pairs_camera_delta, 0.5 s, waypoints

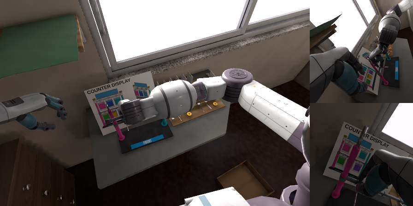R -157 84 827, -10 61 78, -28 -77 57, 2, tips 22 41 153, 24 71 156, 9 55 80. L -352 62 552, 16 48 86, -53 78 -34, 24, tips 21 -35 153, 30 -80 155, 6 -80 155. Base. Camera 865, -5 -64 -77

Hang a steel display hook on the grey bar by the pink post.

R: position x=+0 y=+0 z=+0 grip=+10 thumb thumb_x=+0 thumb_y=-9 thumb_z=+0 index index_x=-1 index_y=+9 index_z=+0 middle middle_x=+0 middle_y=+0 middle_z=+2 | L: position x=+0 y=+1 z=+1 rotation rx=+0.0 ry=-0.4 rz=-0.2 grip=+1 thumb thumb_x=+0 thumb_y=+0 thumb_z=+0 index index_x=+0 index_y=+0 index_z=+0 middle middle_x=-1 middle_y=-1 middle_z=-1 | base forward=+0 left=+0 turn_left=+0.0
